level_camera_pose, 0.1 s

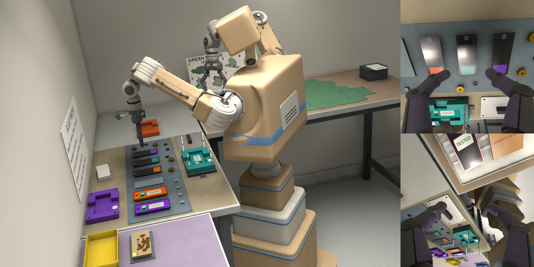R -9 626 2007, -7 97 -23, 96 0 -28, 68, tips 0 -43 146, 0 42 147. L -341 700 1655, 0 100 0, -18 0 98, 59, tips 0 38 145, 0 -37 146. Base. Camera 810, -5 39 92, 99 12 0
R498656752493597477596500472068t500500500i500500500 L415675664500600500482500598059t500500500i500500500 B500500500

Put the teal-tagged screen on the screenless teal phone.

R498656752493597477596500472069 L415686664500600500482500598062t500501500i500498500
